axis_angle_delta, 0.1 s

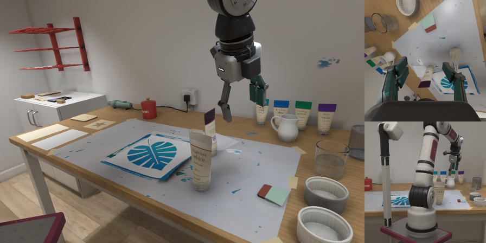R 888 206 241, 25 29 -92, -93 -20 -32, 80. Camera 660 -252 387, 16 93 -33, 98 -19 -7

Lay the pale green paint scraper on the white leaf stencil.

position: 2.1 -1.0 -2.1; rotation: -0.92 -0.14 0.37 9.4
